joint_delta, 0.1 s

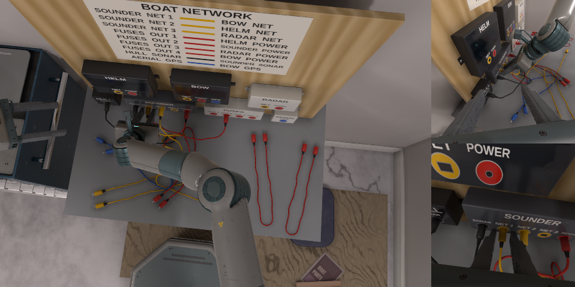R joints 83 -11 -120 67 -132 60 102, 730 160 89, 67 1 -74, 1 -100 0, 29. L joints 80 72 -89 90 -44 49 -67, 631 379 266, 36 -72 -59, -89 -45 0, 77. Torso joints 829. Base. Camera 394 -110 1271, 21 2 -98, 11 -99 0

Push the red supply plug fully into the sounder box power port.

R506503502516500509508500 B500500500
